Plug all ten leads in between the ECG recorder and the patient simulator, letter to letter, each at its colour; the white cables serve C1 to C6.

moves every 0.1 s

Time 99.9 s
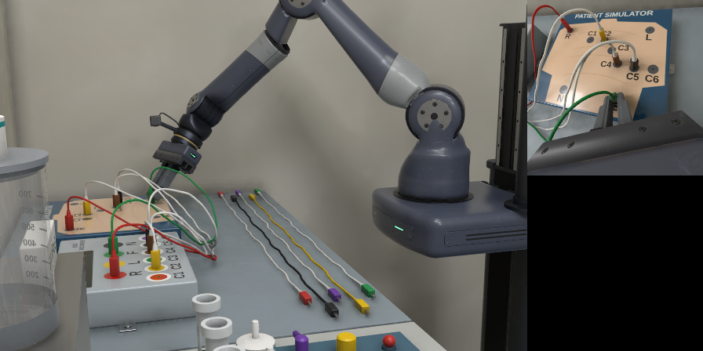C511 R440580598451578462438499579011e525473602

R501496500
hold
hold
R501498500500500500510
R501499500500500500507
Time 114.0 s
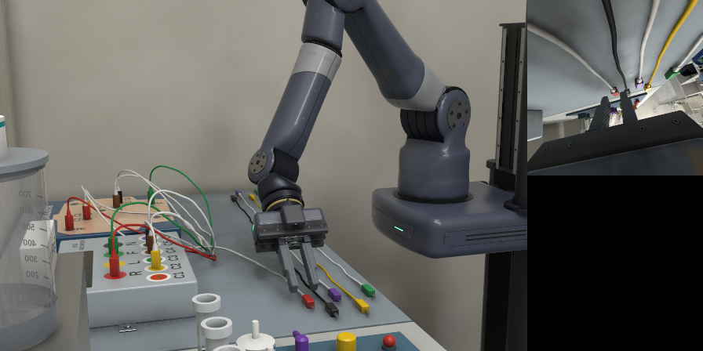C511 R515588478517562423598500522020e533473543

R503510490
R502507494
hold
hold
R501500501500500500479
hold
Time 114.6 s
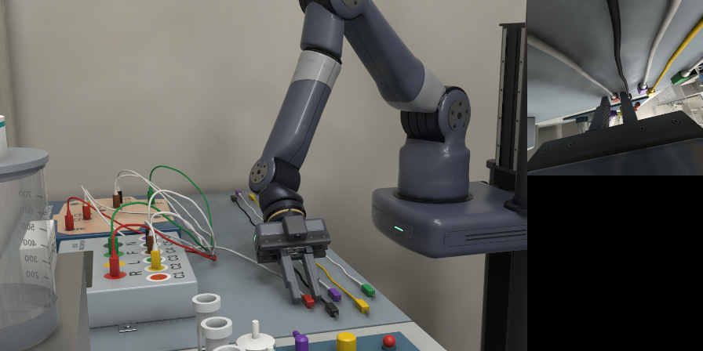C511 R516591475518562424597500522020e532476540

R501499501
hold
hold
hold
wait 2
R495489502
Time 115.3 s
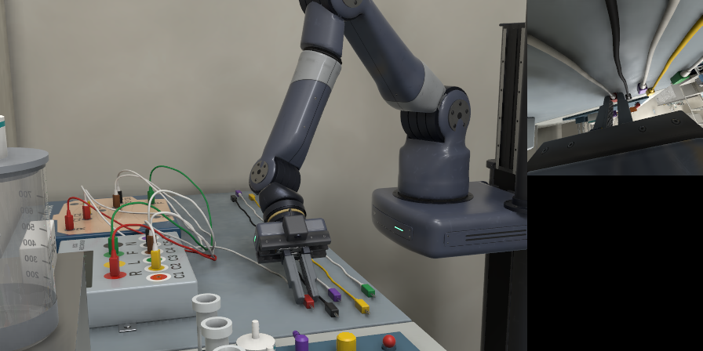C511 R516590475518562424597500523011e532476540

R489478504501499502500
R485469506505495507500
R483465506509490512500
R483464505512487516500
R483465504513486518500
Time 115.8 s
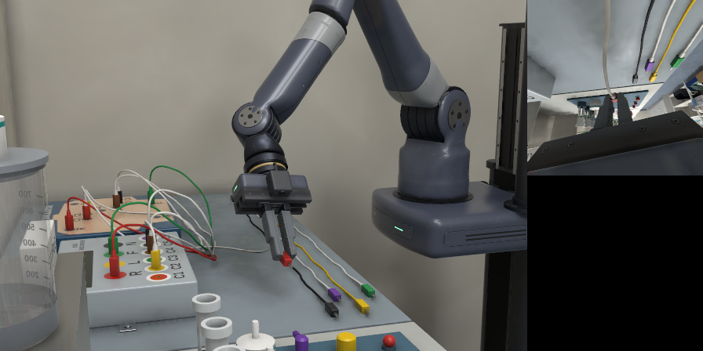C511 R507573478515576436591514538011e541465547

R482465503513485518500
R481466503514485518500
R479467502514485519500
R478469502514485519500
R477471501514486518500
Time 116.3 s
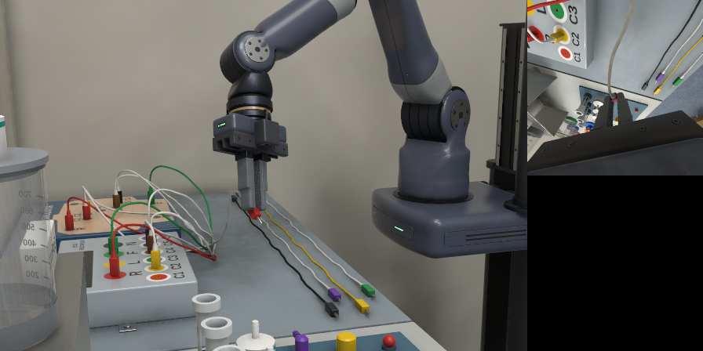C511 R495555478500592460568529567011e550458549

R475473500514486518500
R473477498514485518500
R472481497514485518500
R470486495513486518500
R469490494513486518500
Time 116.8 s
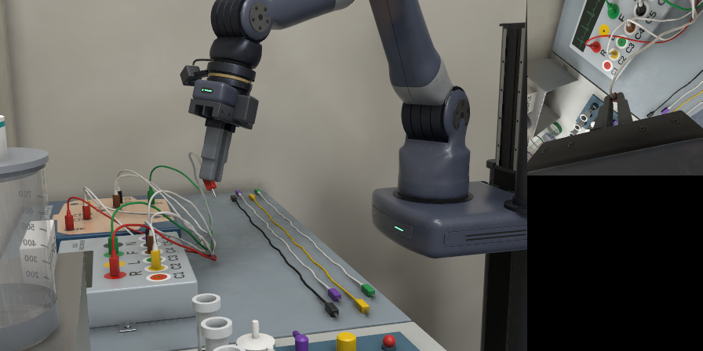C511 R479545476476595482537526589011e551460544

R469496493513485519500
R470501493513485519500
R473509493513485518500
R477516495513486518500
R484525496513487518500
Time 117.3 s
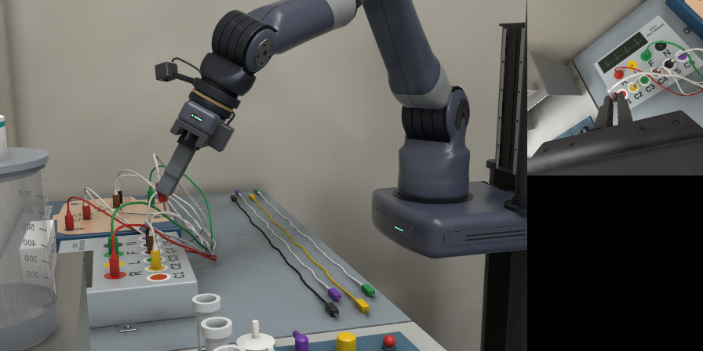C511 R464549471447585495503508600011e548468535

R492533498511488516500
R498536499506493509500
R500534501
R501528502
R501520502500500500500
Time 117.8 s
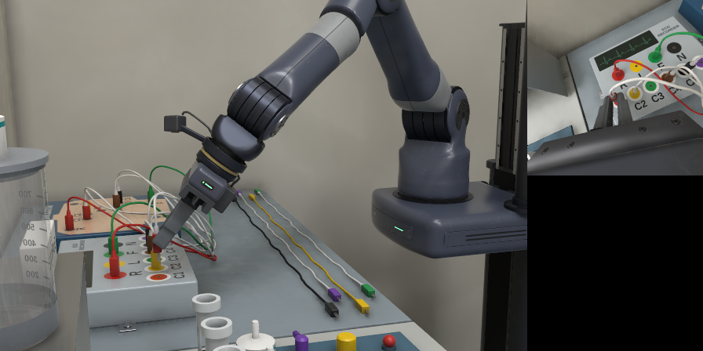C511 R463567471438579496494500600011e545475528

R501510501
hold
hold
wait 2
R500503502
R500507502
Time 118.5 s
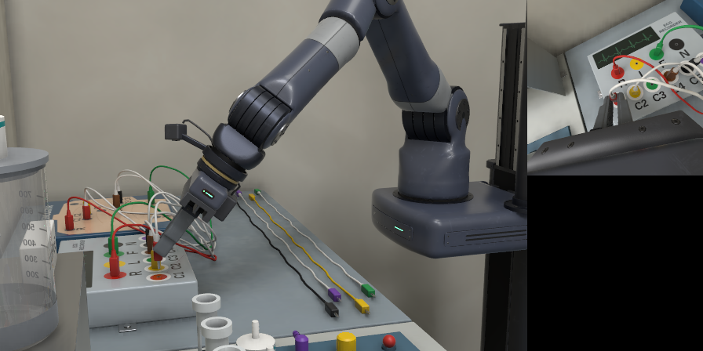C511 R463569471438579496494500600011e545476527

R500509501
R501509501
R501511501
R501513501
R501514501
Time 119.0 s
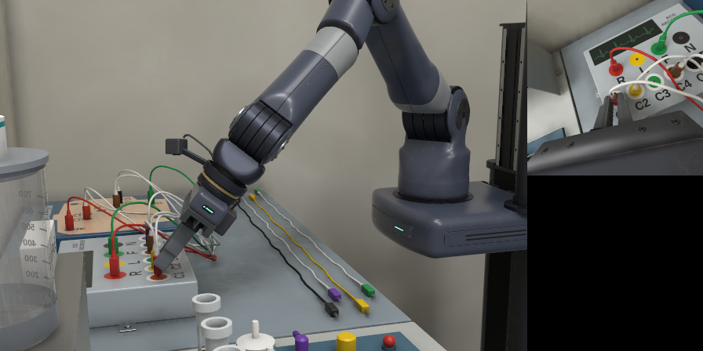C511 R463574471438578496494500600011e543479525

R501514501
R501513501
R501510501
R501504501
R501498501
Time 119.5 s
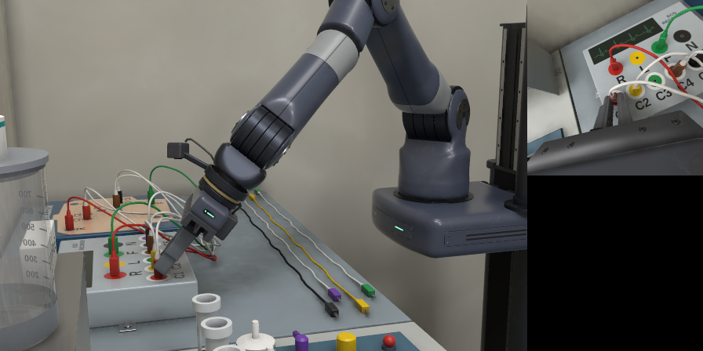C511 R463575471437578496494500600011e543479525

R501496501
hold
hold
R501497501500500500510
R501498501500500500507
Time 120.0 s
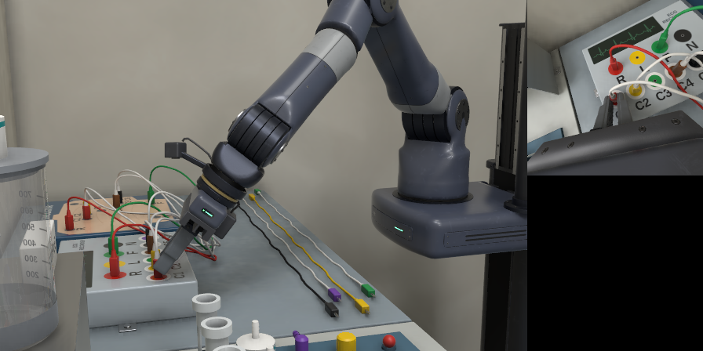C511 R463575471438579497494500600013e543479525

hold
R502498502
R509488502
R518477502499501499500
R523471503494505493500
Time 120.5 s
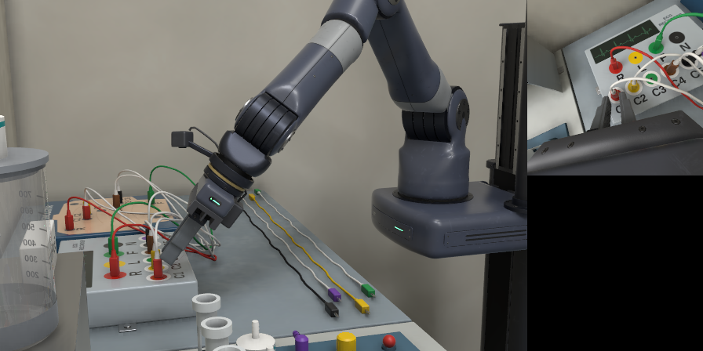C511 R467570471439579496495500600018e546475527

R526471503490511487500
R527475504487514483503
R529481504486515481500
R530486506485515480500
R532492507485515480500
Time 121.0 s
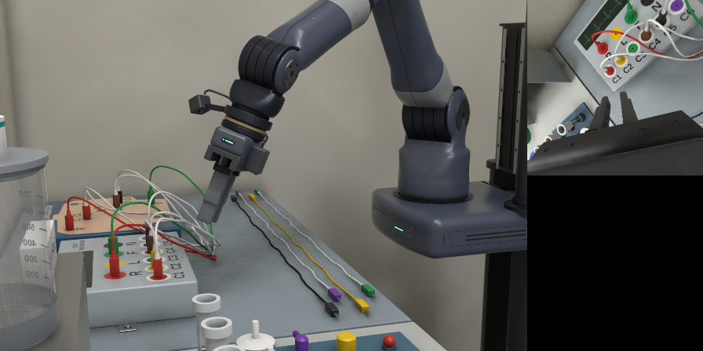C511 R482558473464592488523521595021e552464537

R532497508486516480500
R532502508486516480500
R532506508485515480500
R531508509485515480500
R530511509486516480500
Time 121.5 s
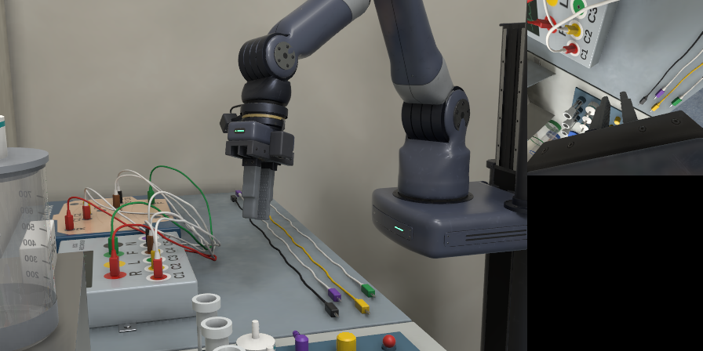C511 R499560477493595468558530576021e553458545

R530513508485516481500
R529515507485515481500
R527516505486515481500
R526519503486515480500
R525521501485515480500
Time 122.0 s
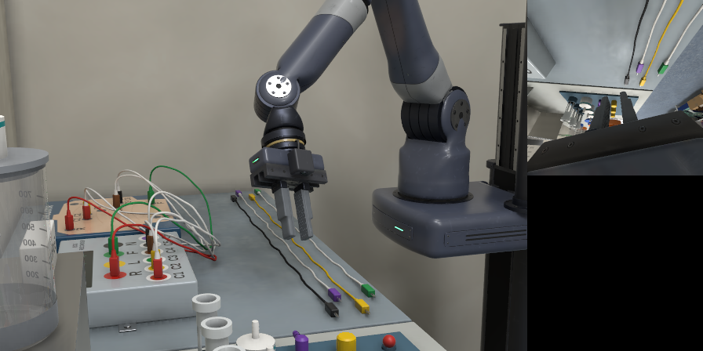C511 R514569479512581443586519547021e550458549

R521523497485515481500
R516524493486515482500
R510524491489511486500
R505521490493507492500
R502512494
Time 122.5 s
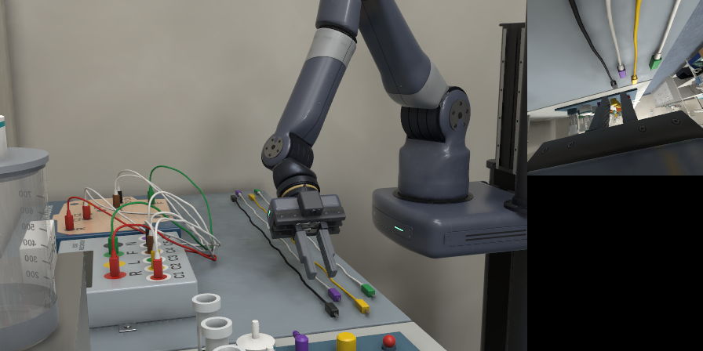C511 R522583476518563424597501524021e539469542

R501503499499501499500
R501499501
hold
hold
hold
R502504493
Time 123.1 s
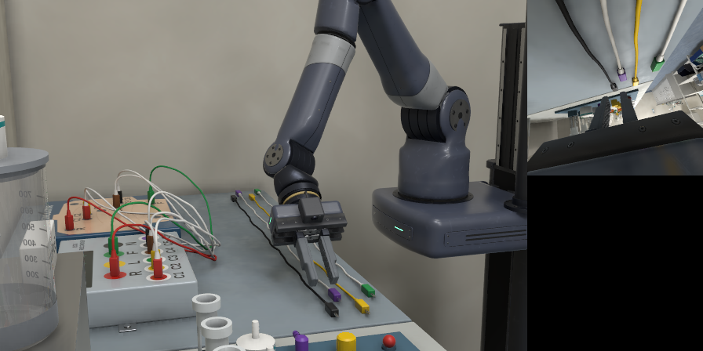C511 R522584475518562423597500523021e539470541

R504510486
R505513484
R504512487
R503510491
R502507494
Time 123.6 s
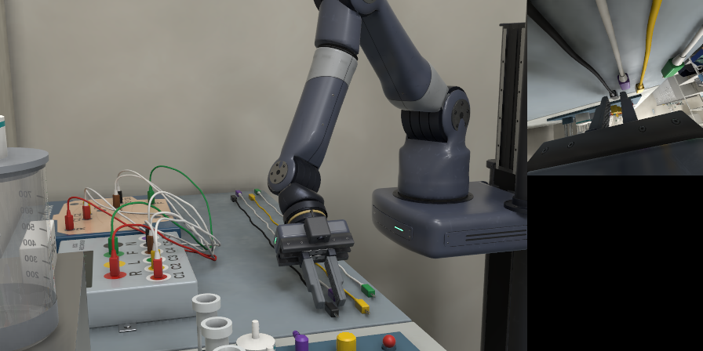C511 R524590468518562423597500523021e538475534

hold
hold
R500500501500500500479
R500499501
hold
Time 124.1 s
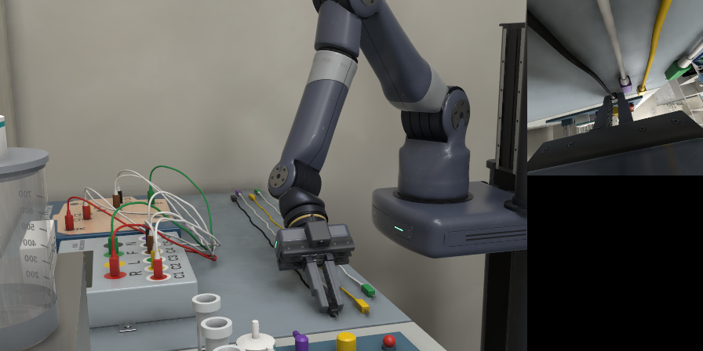C511 R524591467518562424597500523011e538476534

hold
hold
hold
R495489505
R490476510501500501500
R485465514505498504500
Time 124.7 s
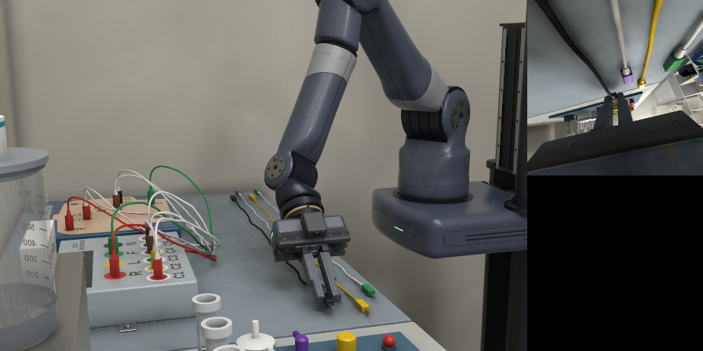C511 R522586469517562424597501523011e539473537

R482458515510495507500
R478452517514492510500
R474451519517491512500
R467453521519491513500
R460457523520491514500
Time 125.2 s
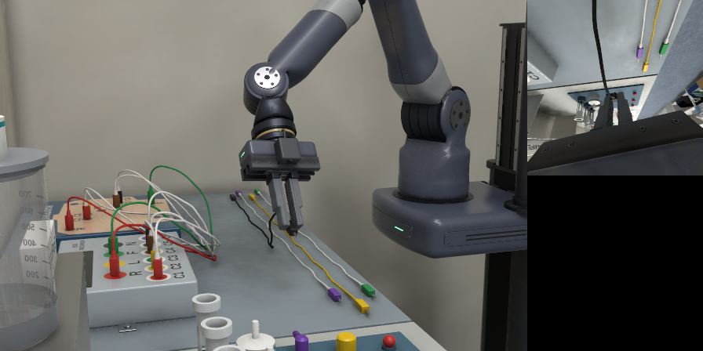C511 R508561478512583446592511538011e551457550

R453463525521491515500
R449470526522491516500
R446478525522490515500
R443485525522489515500
R442491525522489516500
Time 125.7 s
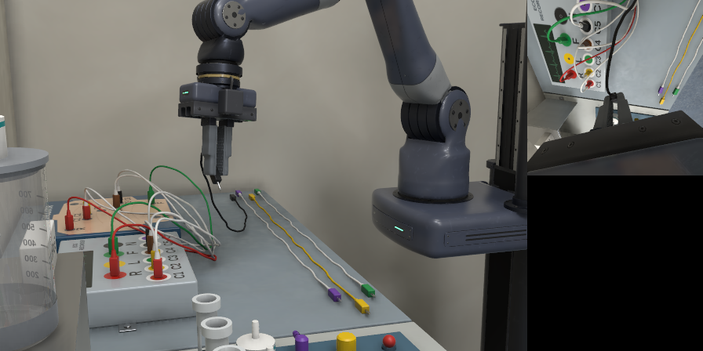C511 R479545491492598483579516559011e547460549

R442495524522490516500
R442497524522490516500
R443499524522489515500
R445503523522489515500
R449512522521490515500
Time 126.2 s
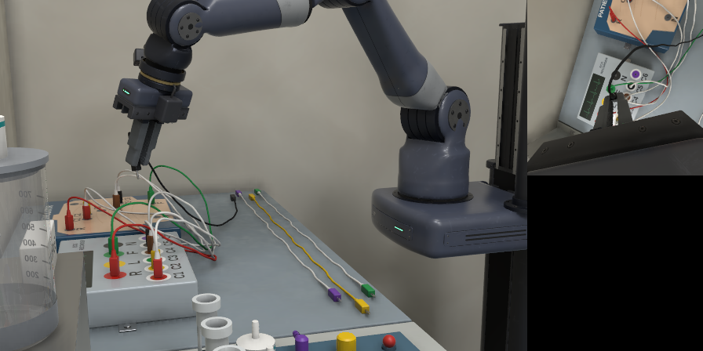C511 R447543504464591518562509578011e536472542

R463529518519491513500
R481542512515492511500
R496546507509495506500
R505541503503498502500
R506533502
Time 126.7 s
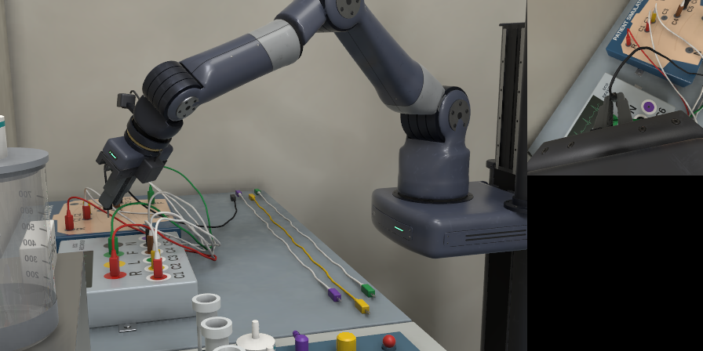C511 R437563509447578533553500585011e530481537

R505524502
R503513502
hold
hold
hold
hold
